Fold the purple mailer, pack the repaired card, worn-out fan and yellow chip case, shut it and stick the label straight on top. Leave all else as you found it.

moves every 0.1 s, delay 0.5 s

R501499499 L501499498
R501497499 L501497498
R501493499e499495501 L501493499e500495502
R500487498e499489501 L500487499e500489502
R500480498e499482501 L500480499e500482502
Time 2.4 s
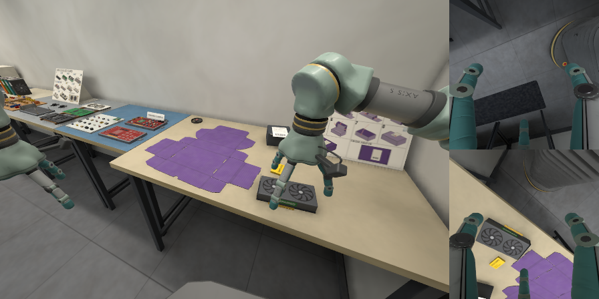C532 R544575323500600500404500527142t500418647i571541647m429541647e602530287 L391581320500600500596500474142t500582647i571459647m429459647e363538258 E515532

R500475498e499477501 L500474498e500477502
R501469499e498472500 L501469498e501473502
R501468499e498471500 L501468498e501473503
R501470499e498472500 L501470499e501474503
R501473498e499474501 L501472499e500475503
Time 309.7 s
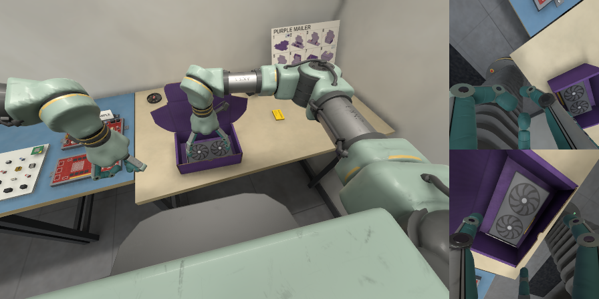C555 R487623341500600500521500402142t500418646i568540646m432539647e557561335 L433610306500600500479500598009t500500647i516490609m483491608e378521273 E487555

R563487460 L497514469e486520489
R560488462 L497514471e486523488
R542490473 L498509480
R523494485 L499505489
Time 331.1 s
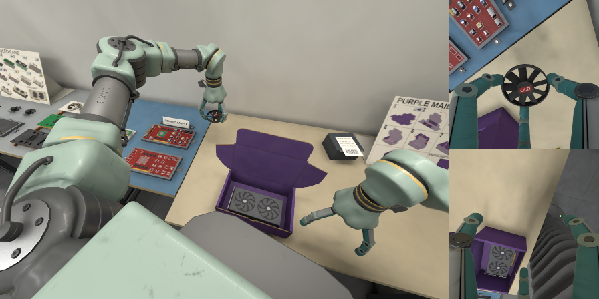C549 R576621284500600500448500415142t500418646i568540646m432539647e632562241 L492615396501600500533499594073t500550646i540477646m467482646e441541348 E531549

L469444470
L475451459
L488464446
L499477436
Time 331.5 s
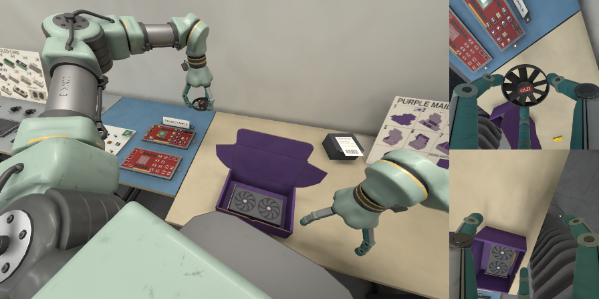C549 R576621284500600500448500415142t500418646i568540646m432539647e632562241 L479595391501600500533499594073t500550646i540477646m467482646e427530342 E531549

L509489430
L513496428
L516499427
L516500428
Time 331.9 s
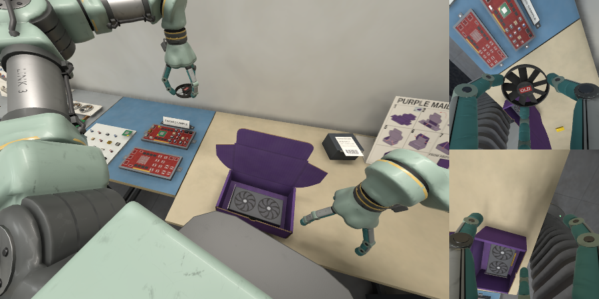C549 R576621284500600500448500415142t500418646i568540646m432539647e632562241 L468577382501600500533499594073t500550646i540477646m467482646e416521334 E531549

L516500427e500497498
L516501427e505493500
L519505429
L523511432
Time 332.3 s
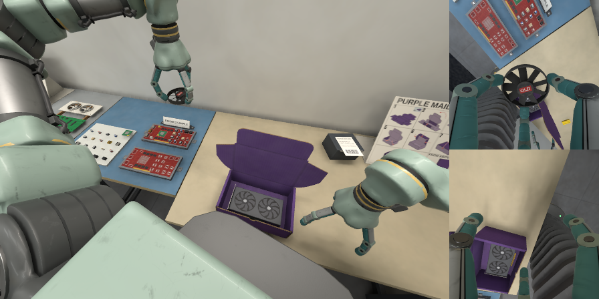C549 R577621284500600500448500415142t500418646i568540646m432539647e632562241 L469571361501600501533499594073t500550646i540477646m467482646e407521328 E531549

L529524443499500500500
L535536457
L540548473
L542555485e559509532
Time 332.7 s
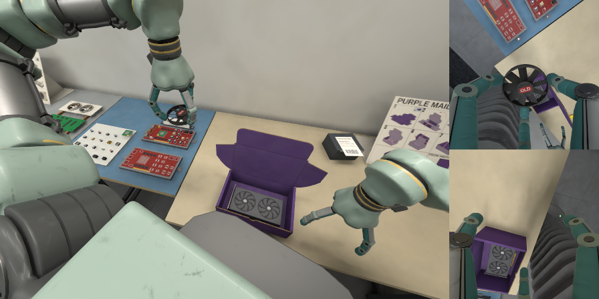C549 R577621284500600500448500415142t500418646i568540646m432539647e632562241 L474572338500600501533499594073t500550646i540477646m467482646e405521327 E531549

L543558493e561518532
L542559496e561524529
L542559497
L541560497
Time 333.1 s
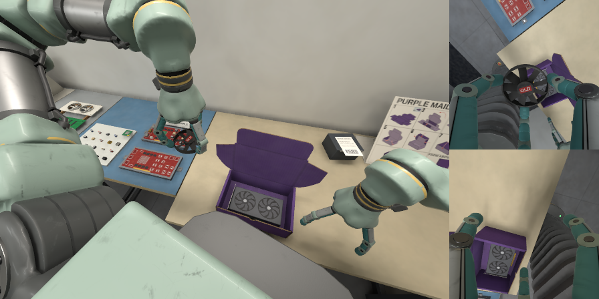C549 R577621284500600500448500415142t500418646i568540646m432539647e632562242 L482578319500600501533499594073t500550646i539477646m467482646e414518332 E531549

L541560498i482512496m516510495
L541559498
L541559498
L538556498e550541505
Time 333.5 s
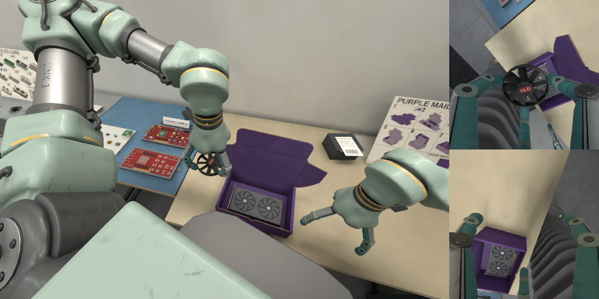C549 R576621284500600500448500415142t500418646i568540646m432539647e632562242 L495597315499600500533500594073t500550646i539477646m467482646e433522342 E531549

L527540498
hold
hold
hold
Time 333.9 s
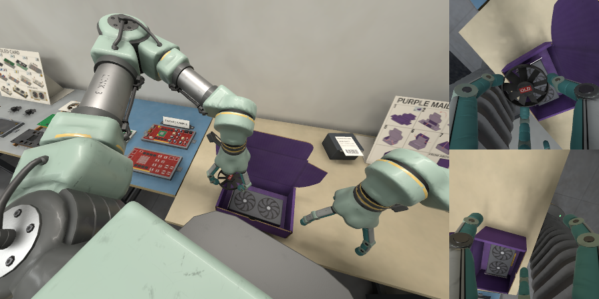C549 R576621284500600500448500415142t500418646i568540646m432539647e632562242 L509617315499600500533500594073t500550646i540477646m467482646e453534348 E531549

L499499499
hold
L500506499
L500518498
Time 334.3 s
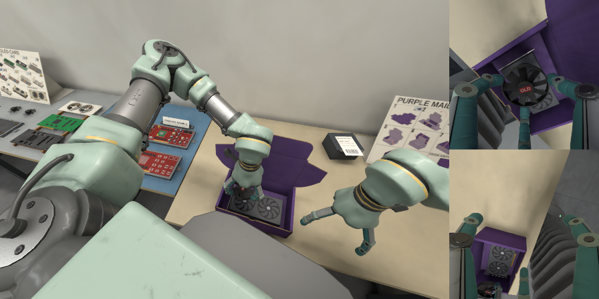C549 R576621284500600500448500415142t500418646i568540646m432539647e632562241 L519632314500600500533500594073t500550646i540477646m467482646e465545349 E531549

L500530497
L500537496
L500534496
L500525497
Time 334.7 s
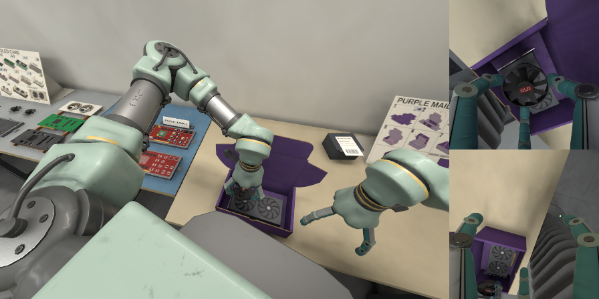C549 R576621284500600500448500415142t500418646i568540646m432539647e632562242 L520632315500600500533500594073t500550646i540477646m467482646e466545350 E531549

L500516498
L500511499
L499508499
L499505499
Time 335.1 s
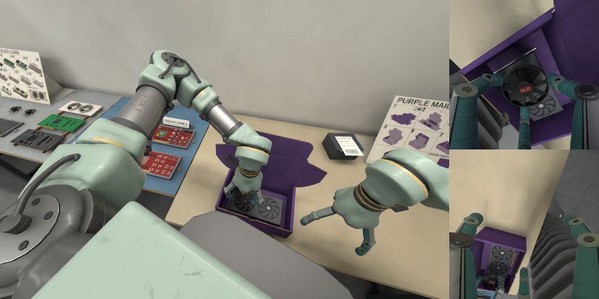C549 R576621284500600500448500415142t500418646i568540646m432539647e632562242 L520640314500600500533500594073t500550646i540477646m467482646e467551350 E531549

hold
hold
Lt500505500i503498500m495497500
Lt500508500i508495500m492495501
